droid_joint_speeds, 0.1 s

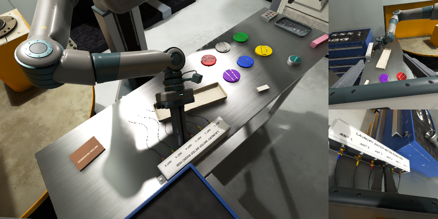R joints 86 39 -106 107 -146 91 70, 724 -312 34, 61 -46 -65, -8 -85 53, 7. L joints 59 32 -18 85 -70 96 -42, 646 164 292, -6 -92 -38, -100 4 5, 128. Torso joints 674. Camera 901 -471 600, -46 30 -84, 67 74 -10

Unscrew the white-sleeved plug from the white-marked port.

[0.15, -0.26, -0.40, -0.11, 0.07, 0.18, 0.05, 1.00, -0.01, 0.01, 0.01, 0.02, 0.01, 0.00, 0.00, 0.00, 0.002]
